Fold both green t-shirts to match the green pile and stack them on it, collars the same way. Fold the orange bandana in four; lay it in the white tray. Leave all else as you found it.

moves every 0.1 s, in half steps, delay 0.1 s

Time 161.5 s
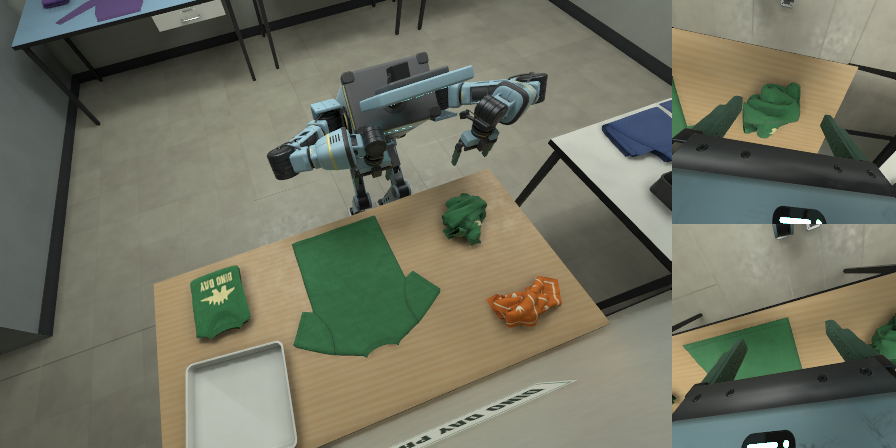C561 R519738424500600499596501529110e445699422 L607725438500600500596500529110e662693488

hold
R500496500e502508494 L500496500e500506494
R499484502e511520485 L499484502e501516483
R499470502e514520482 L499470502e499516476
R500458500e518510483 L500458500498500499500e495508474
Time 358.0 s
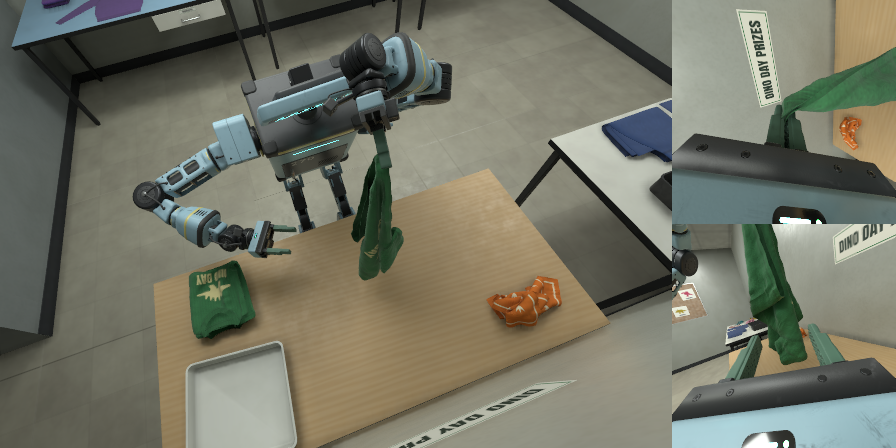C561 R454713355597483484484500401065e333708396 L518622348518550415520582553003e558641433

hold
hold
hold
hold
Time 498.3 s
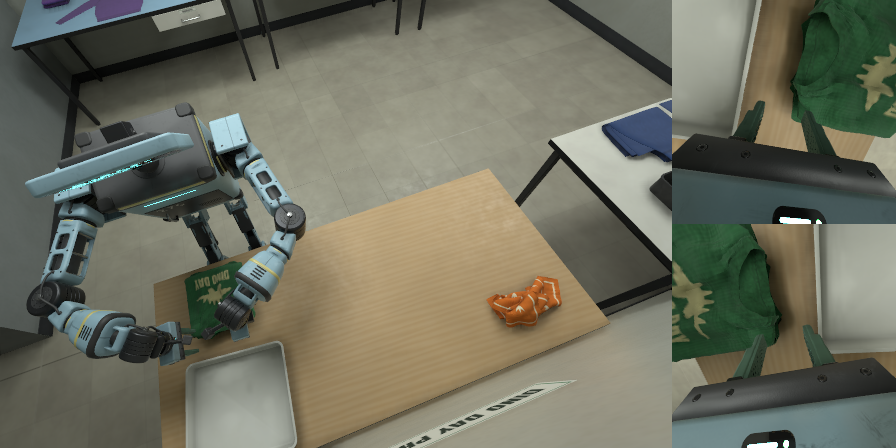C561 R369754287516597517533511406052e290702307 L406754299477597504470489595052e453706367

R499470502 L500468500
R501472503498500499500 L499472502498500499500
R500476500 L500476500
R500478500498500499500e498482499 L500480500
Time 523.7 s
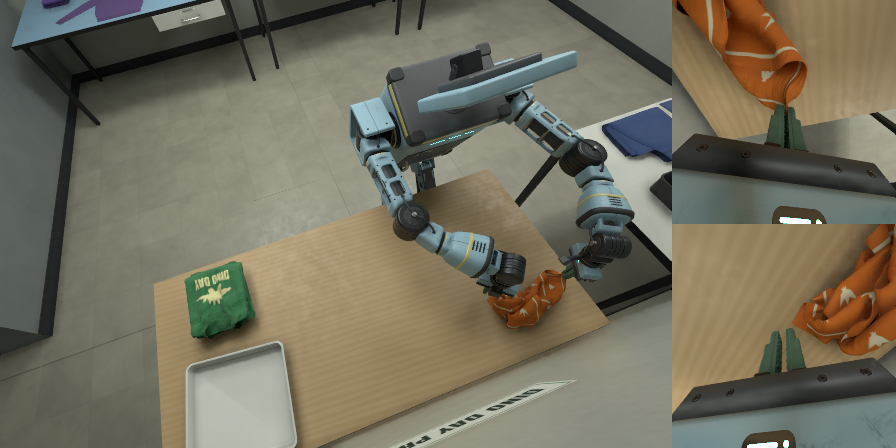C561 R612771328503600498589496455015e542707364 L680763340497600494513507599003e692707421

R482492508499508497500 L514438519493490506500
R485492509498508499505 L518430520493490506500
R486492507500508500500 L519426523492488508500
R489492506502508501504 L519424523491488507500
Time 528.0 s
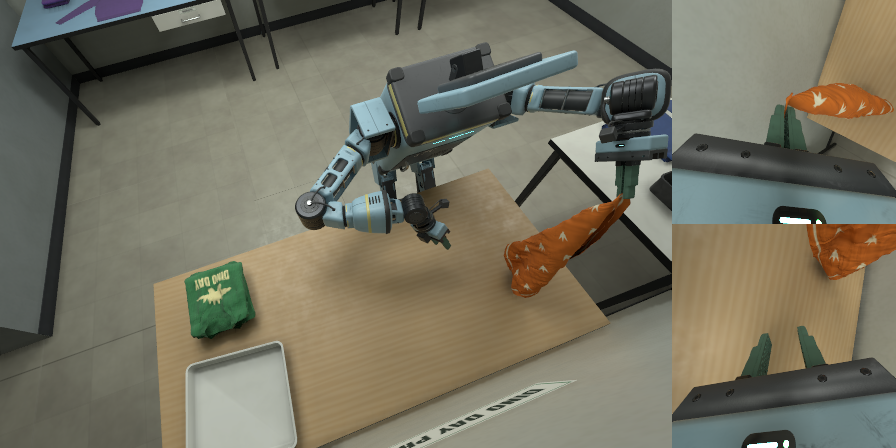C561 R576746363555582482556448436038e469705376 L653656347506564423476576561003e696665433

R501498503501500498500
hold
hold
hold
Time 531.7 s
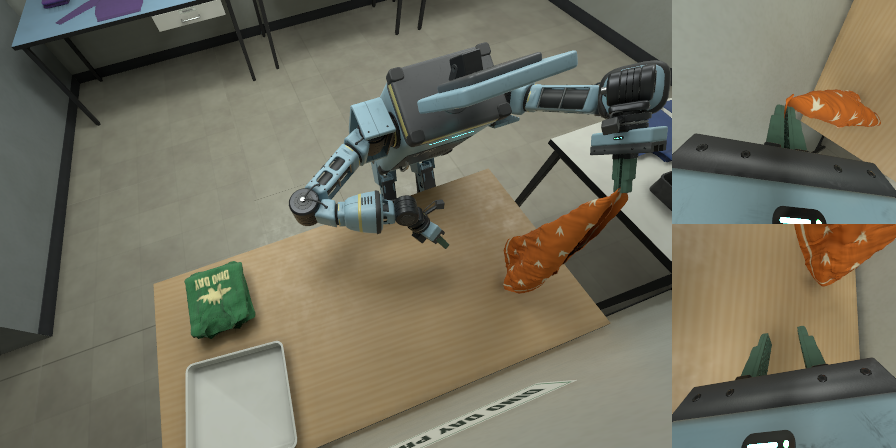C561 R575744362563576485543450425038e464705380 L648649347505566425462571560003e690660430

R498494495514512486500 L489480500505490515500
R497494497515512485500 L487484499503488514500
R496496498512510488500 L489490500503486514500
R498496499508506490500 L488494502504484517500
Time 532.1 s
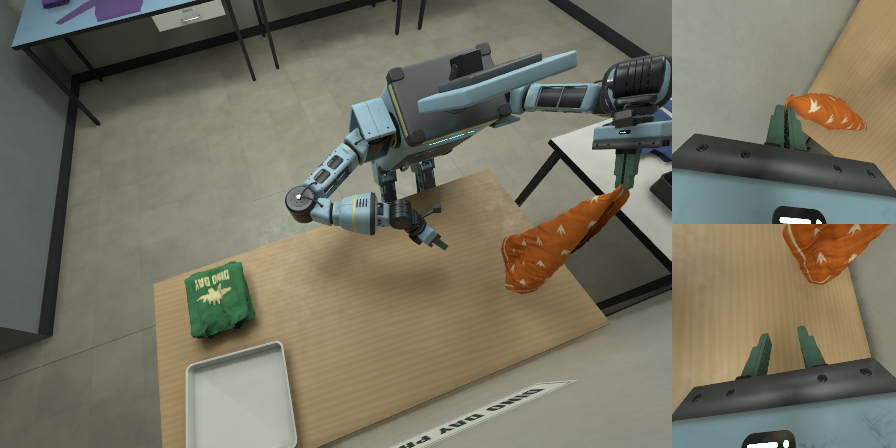C561 R574743361569571487531454417038e461706383 L645646347504569428449564558003e686657428

R499496497508506492500e491490507 L491496501503482519500
R497496497507506494500 L491496501503480519500
R499496497505504493500 L491496501503480519500
R498496499505504493500 L489496500502478520500
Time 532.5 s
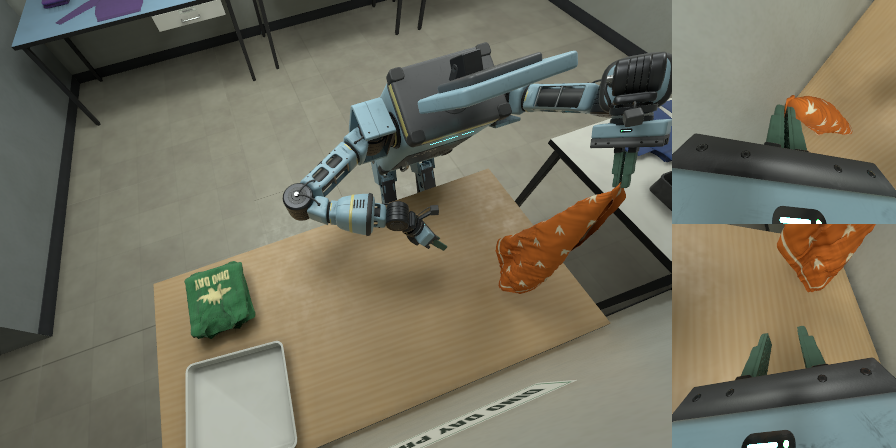C561 R574742361573567488525457413038e459705385 L643645347505572431431552550003e683656427

R496498498507506494500 L489498500502478520500
R498498499507506494500 L489498500502476522500
R499498497508506492500 L488496502503476523500
R499496497508506492500 L488496502503476523500
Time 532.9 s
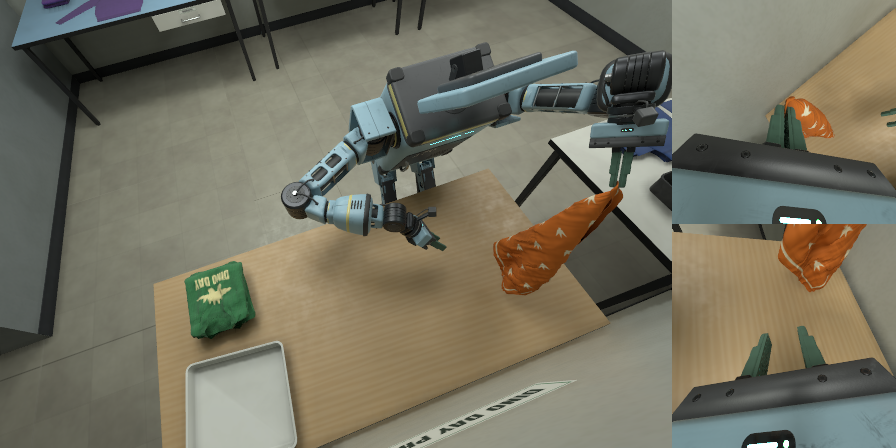C561 R573742361576564488518461410038e458705386 L641644347504574433415538537003e680655425

R499496497508506492500 L488498502503474523500
R498498499508506492500 L491498501503474523500
R498498499508508492500 L489498500503474525500
R498496499508508492500 L488498502503474525500
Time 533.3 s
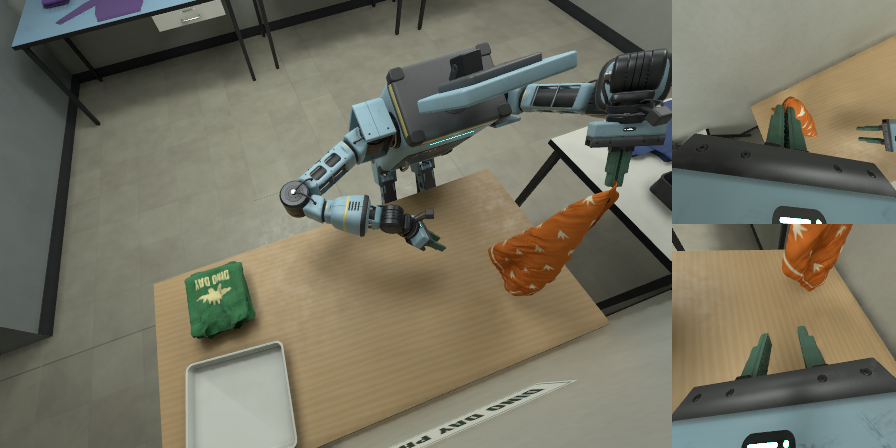C561 R573741360578561487512465407038e456706388 L639644347504576436405523522003e677654424

R499496497508506492500 L488500502503474525500
R499496497509506493500 L488500502503474525500
R499496497510506491500 L488500502505472526500
R499498497508506492500 L488498502505472526500
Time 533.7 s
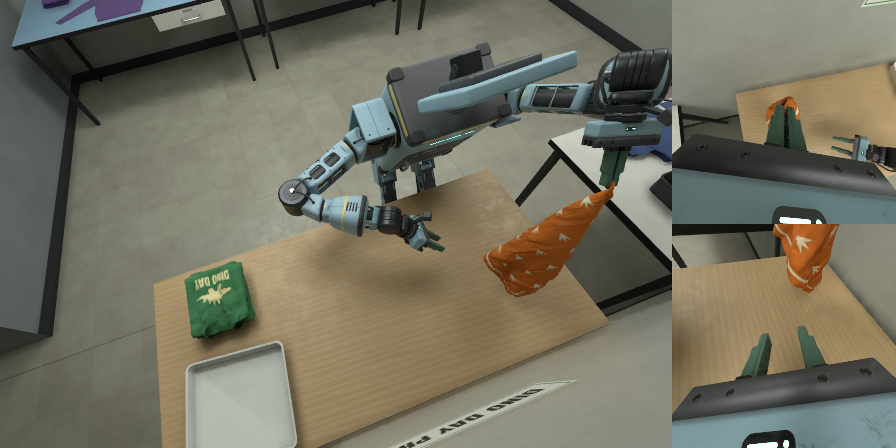C561 R573740360581557488506471405038e455706390 L636644348501579438400503502003e675653423

R496498498508508492500 L488498502503472525500
R496496498508508492500 L490500502502472522500
R499496497508506492500 L491500501502472520500
R499496497508506492500 L491500501504472521500
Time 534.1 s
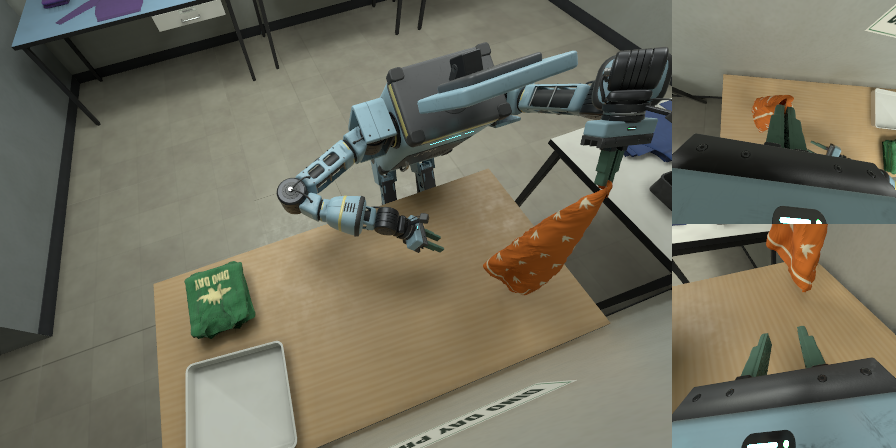C561 R572740359584553486499476403038e454706391 L634644348500580440403486481003e672653422

R499496497508506492500 L491500501504472521500
R498496499508506492500 L490500502502472520500
R498496499508506492500 L492498503503472519500
R498498499508506492500 L493498501503474519500
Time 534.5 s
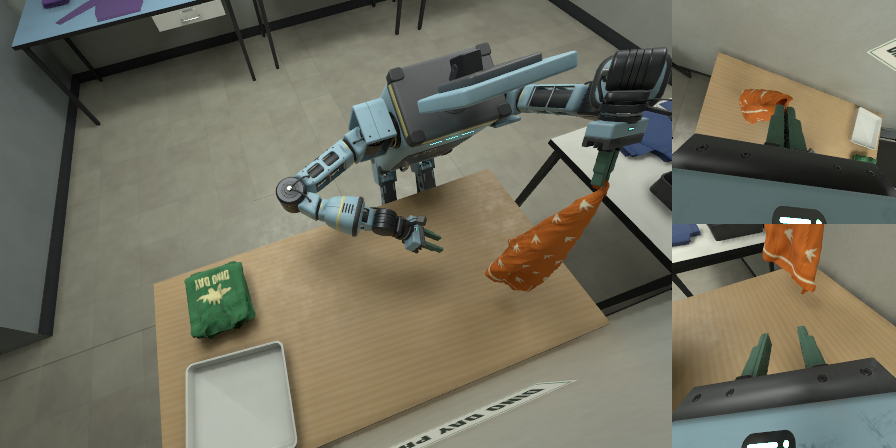C561 R572739359586549485493482402038e453706393 L632644348500582443413472460003e670652421

R499498497508506492500 L491500501501474518500
R499498497507506494500 L493502501502476516500
R499496497505506493500 L493500501502478516500
R498498499505506493500 L493500501502478516500
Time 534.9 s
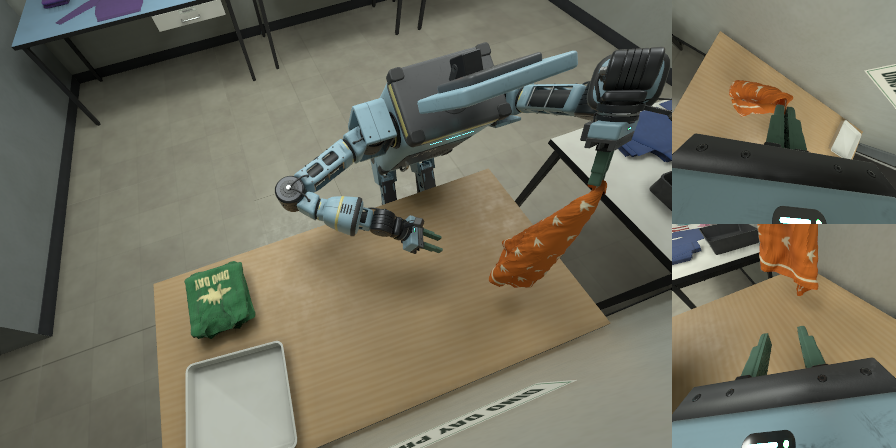C561 R572738359588545483488487402038e452706394 L630644349500583444426462444003e668652420

R498498499507504494500 L493500501502478516500
R496498498507504494500 L493500501502478516500
R496498498504504495500 L495500502503480514500
R498498499504504495500 L495500502503482514500
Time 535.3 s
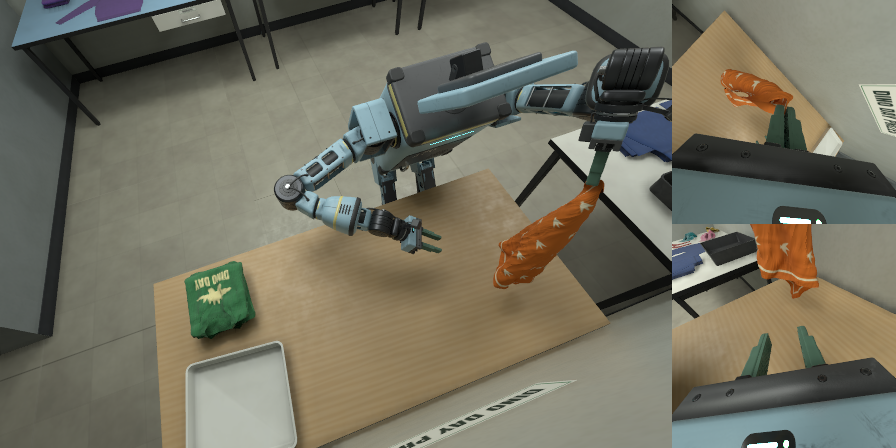C561 R571738358589542482484492402038e451706395 L629644349499584446441456433003e667652420

R500498500506504496500 L495500502503482514500e498490506
R501498498506504496500 L496500500502482512500e500484511
R501498498504504495500 L496498500502482512500
R498498499504504495500 L495498502501482513500
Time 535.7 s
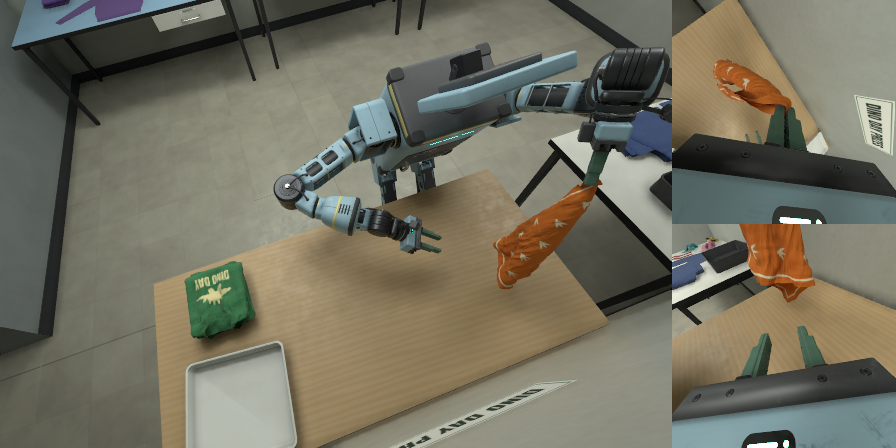C561 R571737358590540481481497402038e451706395 L628643349498585447455452425003e667649421

R498498499504504495500 L495502502502484512500
R498498499504504495500 L496500500502486512500
L496500500501490507500
hold
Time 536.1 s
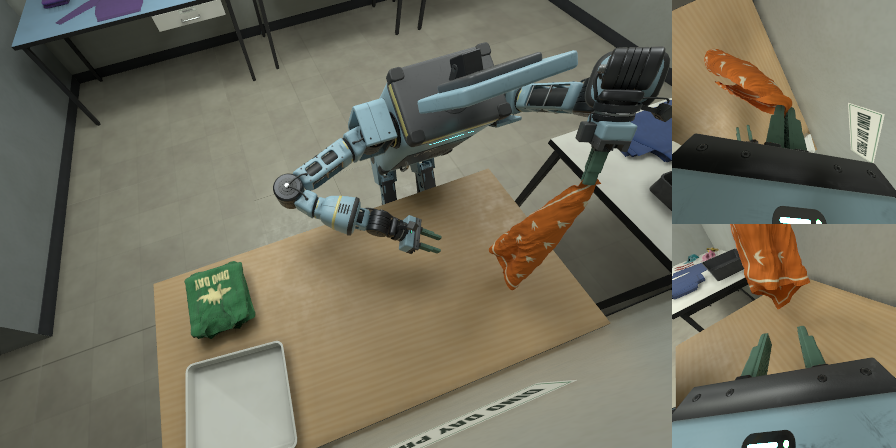C561 R571737358591538480479500402038e450706396 L627644350497585448467450420003e666650421

L500500500
hold
hold
hold
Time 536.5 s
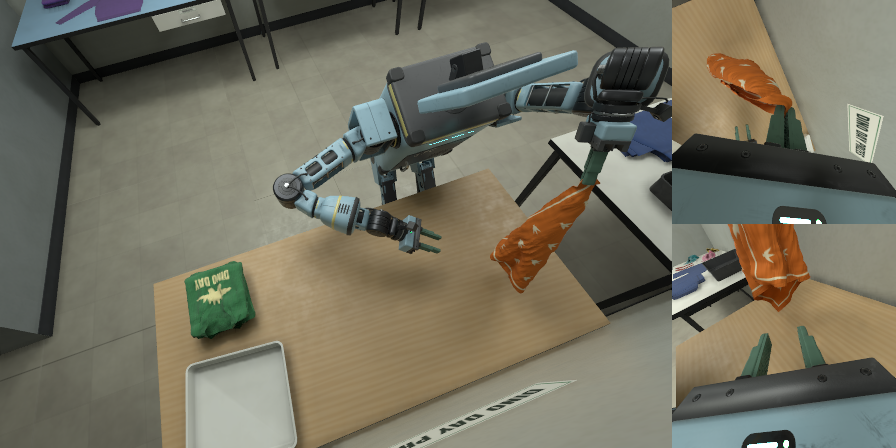C561 R571737358590538480479500402038e450706396 L627644350497585448468450420003e666650421

hold
hold
hold
hold
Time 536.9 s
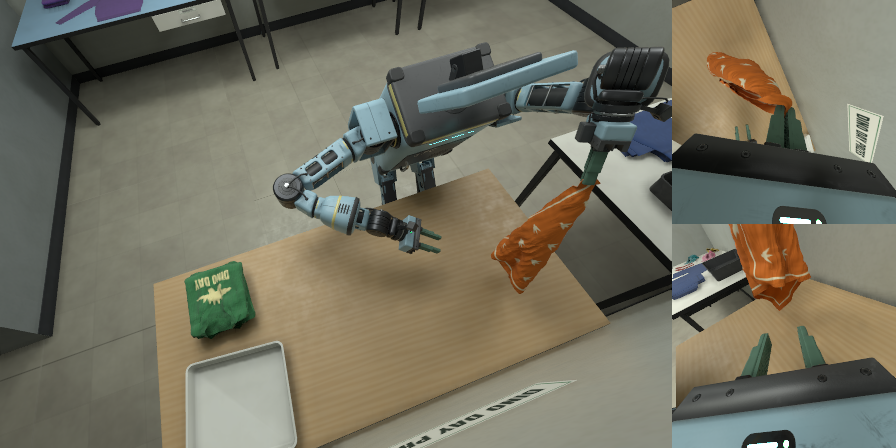C561 R571737358590538480479500402038e450706396 L627644350497585448468450420003e666650421

hold
hold
hold
hold
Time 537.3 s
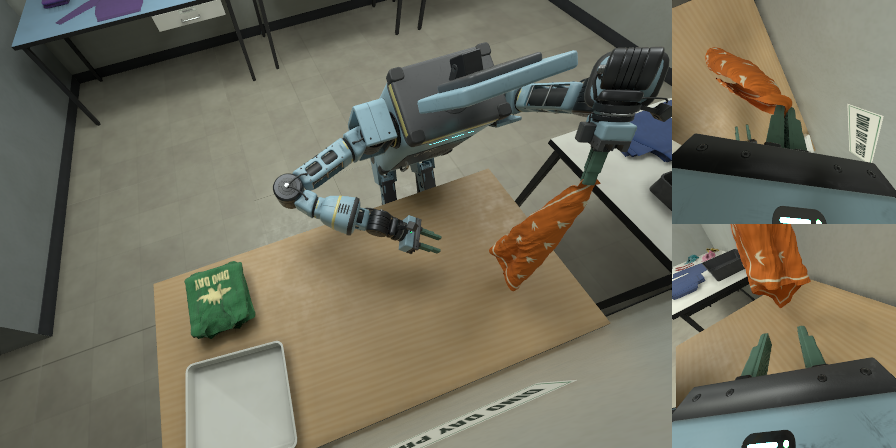C561 R571737358590538480479500402038e450706396 L627644350497585448468450420003e666650421

hold
hold
hold
hold
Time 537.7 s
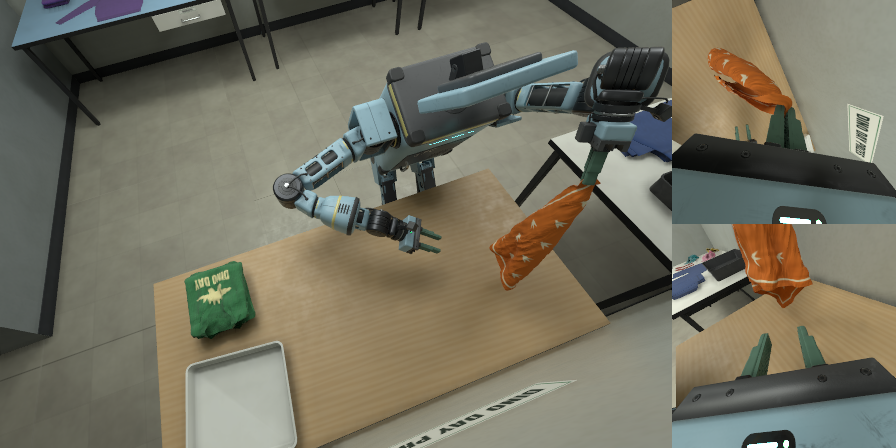C561 R571737358590538480479500402038e450706396 L627644350497585448468450420003e666650421

hold
hold
hold
hold
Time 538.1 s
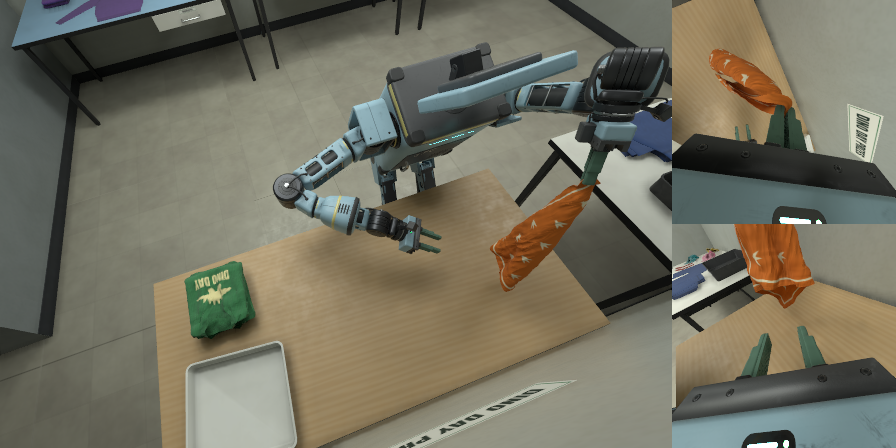C561 R571737358590538480479500402038e450706396 L627644350497585448468450420003e666650421

hold
hold
hold
hold
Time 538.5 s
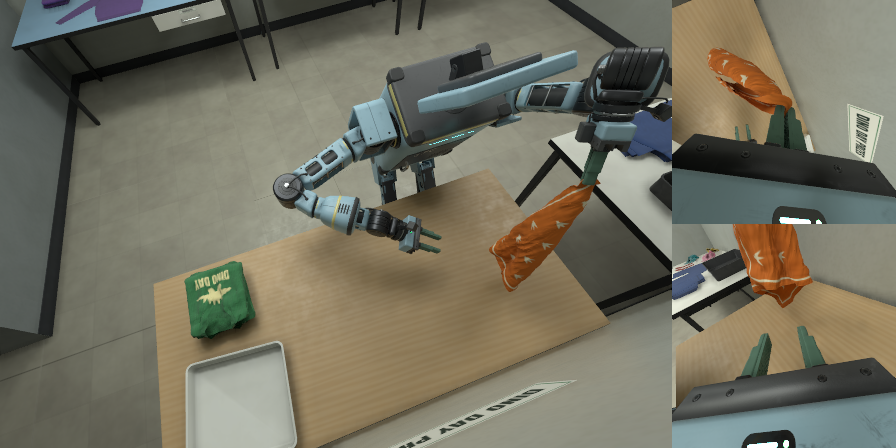C561 R571737358590538480479500402038e450706396 L627644350497585448468450420003e666650421

hold
hold
hold
hold
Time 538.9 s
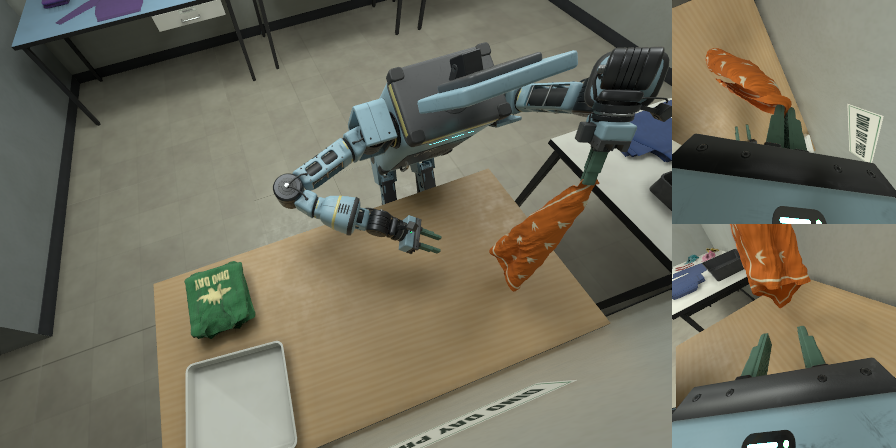C561 R571737358590538480479500402038e450706396 L627644350497585448468450420003e666650421

hold
hold
hold
hold
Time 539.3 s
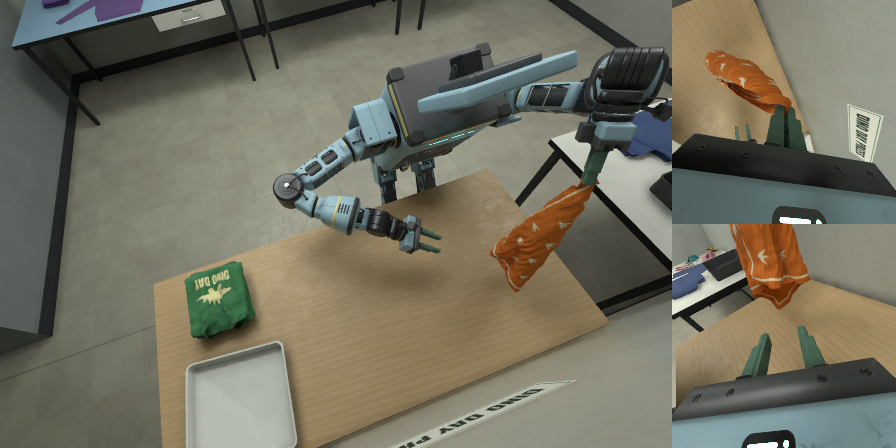C561 R571737358590538480479500402038e450706396 L627644350497585448468450420003e666650421

hold
hold
hold
hold
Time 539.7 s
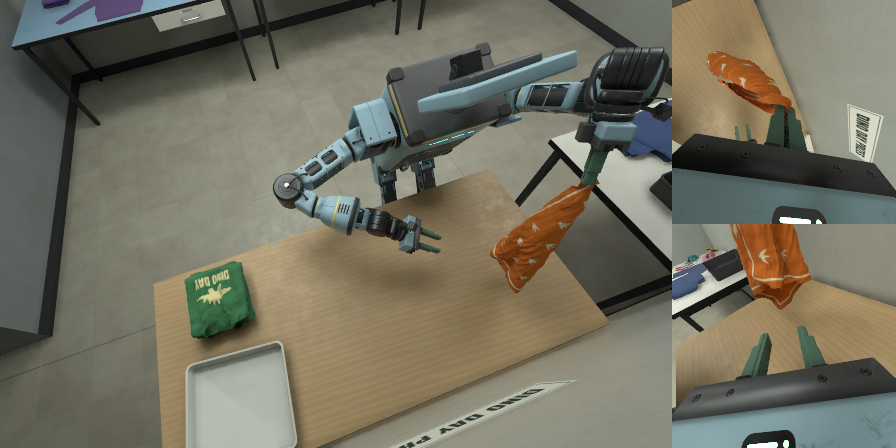C561 R571737358590538480479500402038e450706396 L627644350497585448468450420003e666650421

hold
hold
hold
hold
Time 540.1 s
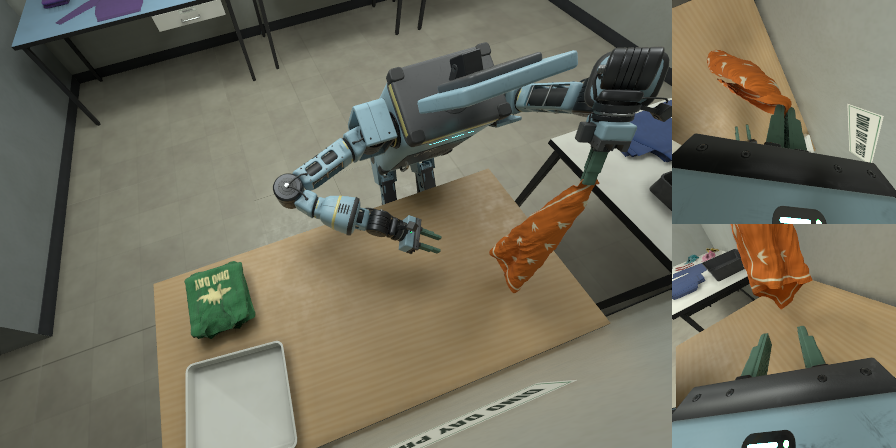C561 R571737358590538480479500402038e450706396 L627644350497585448468450420003e666650421

hold
hold
hold
hold
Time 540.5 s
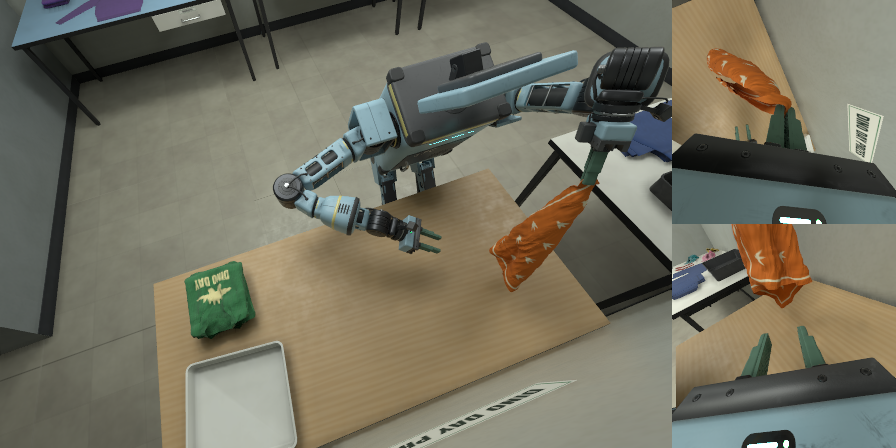C561 R571737358590538480479500402038e450706396 L627644350497585448468450420003e666650421

hold
hold
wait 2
B500499500
B499496500
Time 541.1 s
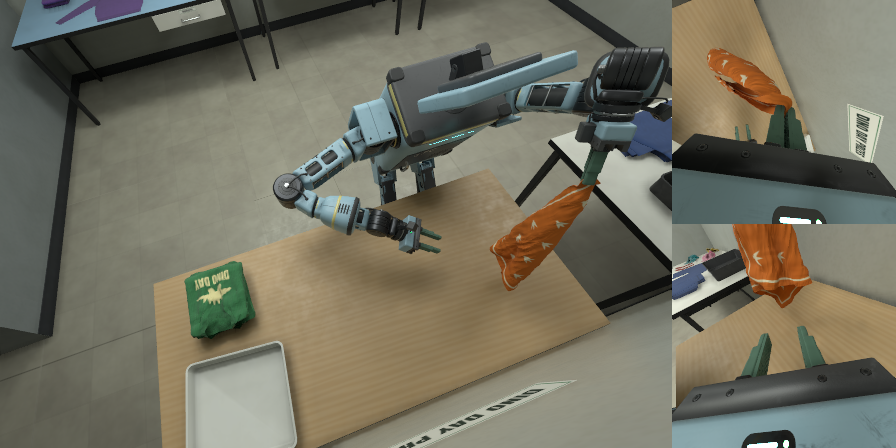C561 R571737358590538480479500402038e450706396 L627644350497585448468450420003e666650421

B498491500
B496485500
B495481499
B494477499
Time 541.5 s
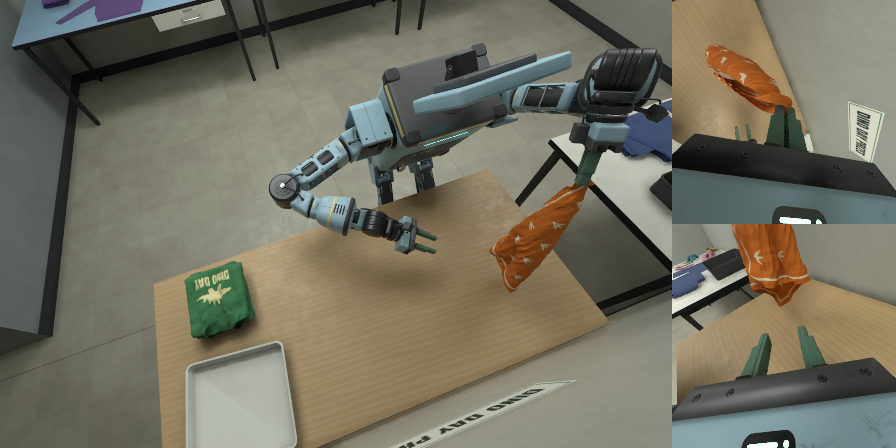C561 R565737357590538480478500402038e444706396 L621644349497585448467450420003e660650420

B493473499
B492470499
B492468499
B491465499
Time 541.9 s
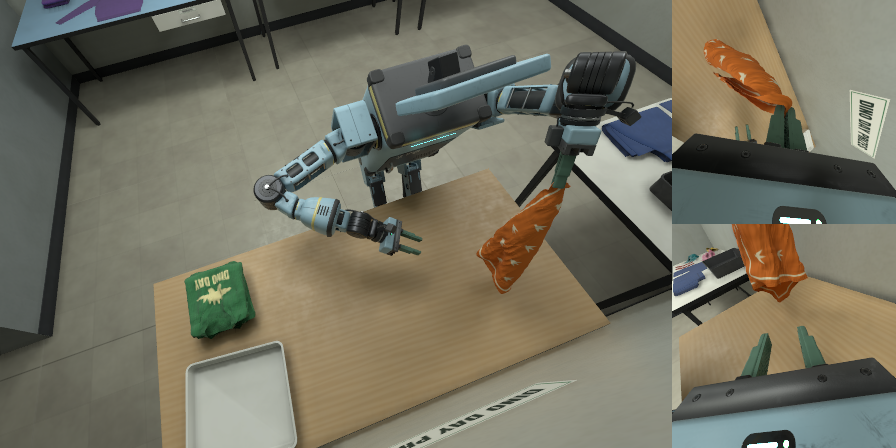C561 R551737357590538480478500402038e430706395 L607644348497585448467450420003e647650419

B491464499
B491463499
B491463499
B491464499
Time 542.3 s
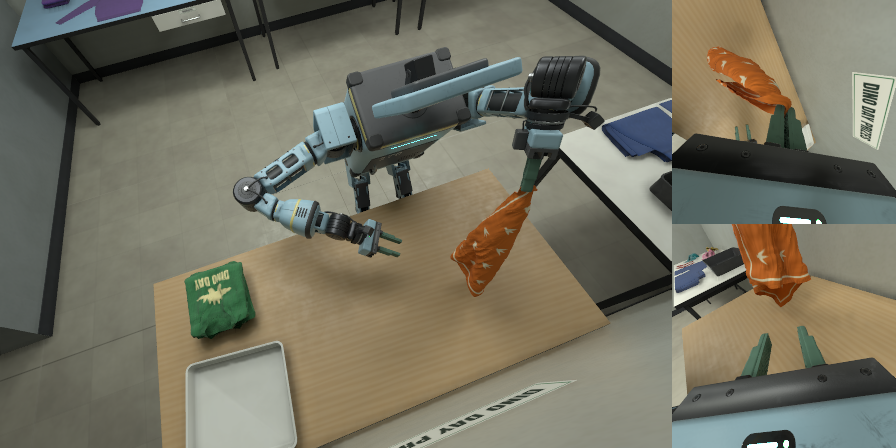C561 R534737355590538479478500402038e413706394 L590644346497585448467450420003e630650417

B491465499
B491467499
B492470499
B493473499
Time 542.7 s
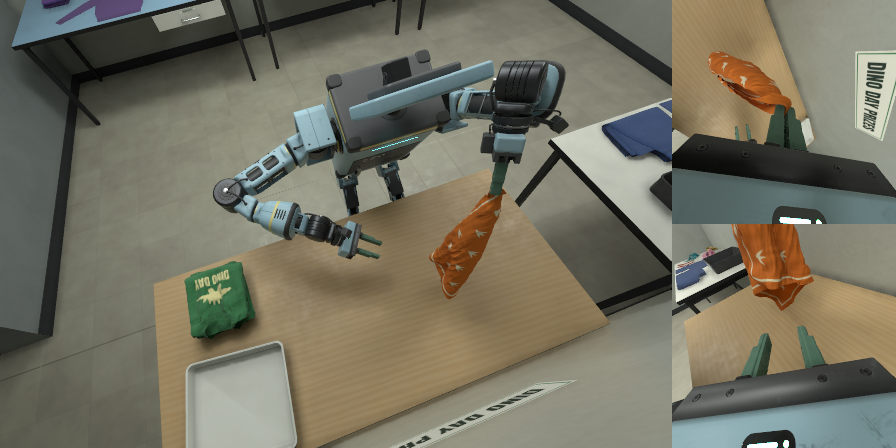C561 R518737354590537479478500403038e398706394 L574644345497585448467450420003e614650416

B494476499
B495480500
B496485500
B498490500
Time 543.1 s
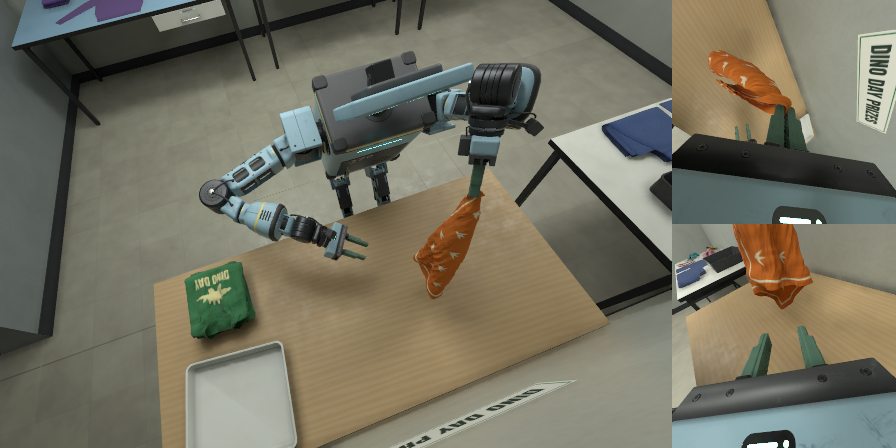C561 R509737354590537479477500403038e389706393 L565644344497585448467450420003e605650415

B499494500
hold
hold
hold
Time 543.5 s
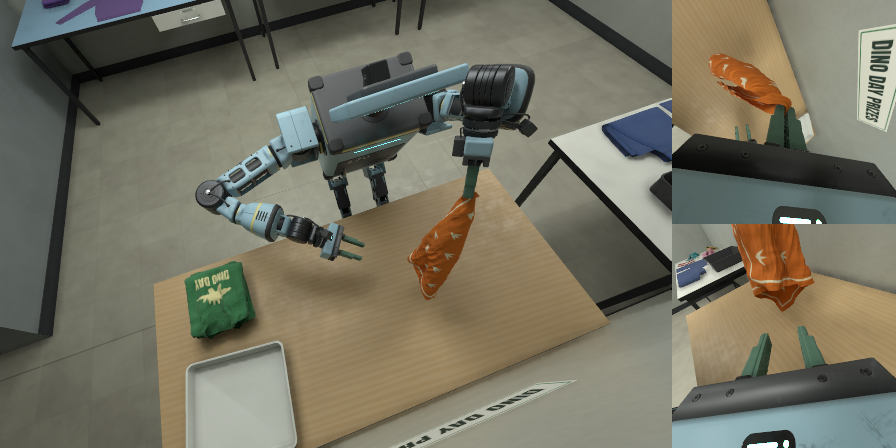C561 R508737353590538479477500403038e387706393 L563644344497585448467450420003e604650415

hold
hold
hold
hold
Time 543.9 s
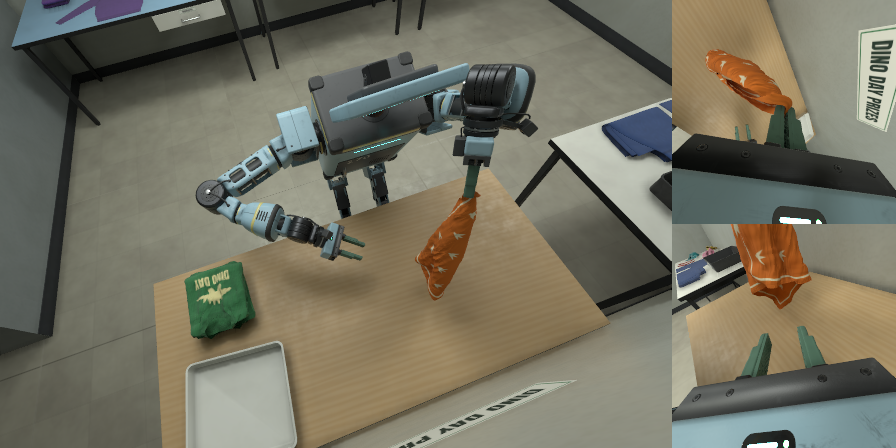C561 R508737353590538479477500403038e387706393 L563644344497585448467450420003e604650415

hold
hold
hold
hold
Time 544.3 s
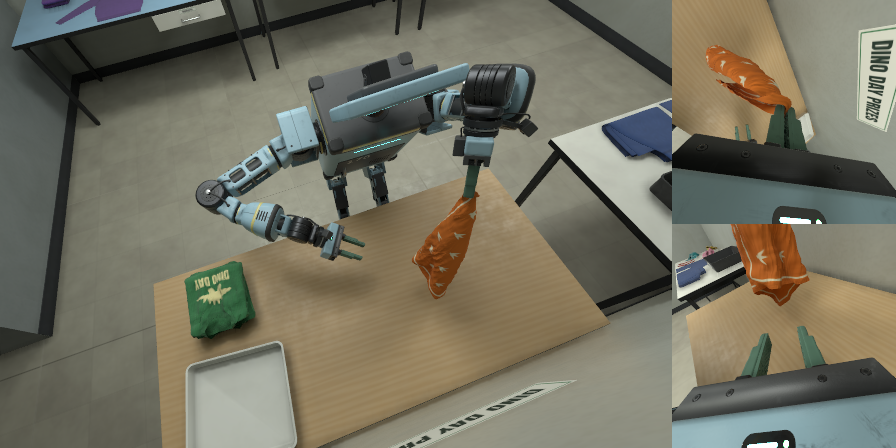C561 R508737353590538479477500403038e387706393 L563644344497585448467450420003e604650415

Re502486496
hold
Re502480494
hold
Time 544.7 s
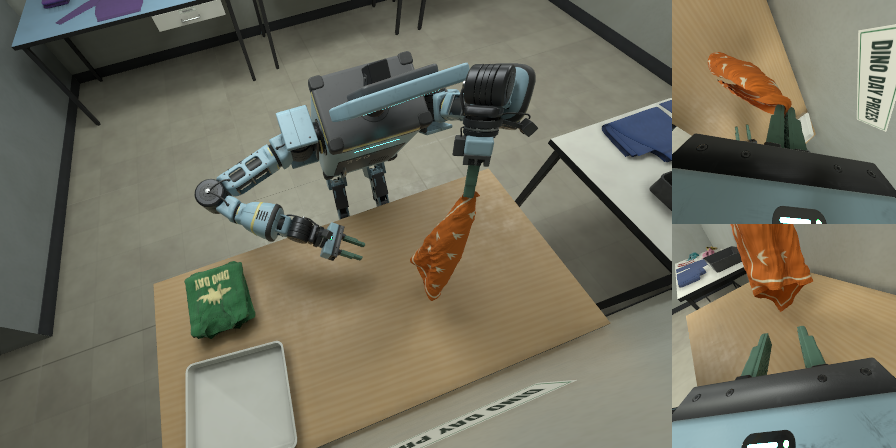C561 R508737353590537479477500403038e388703392 L564644344497585448467450420003e604650415

Re502484496
Re502480494
Re502478494
Re500480494
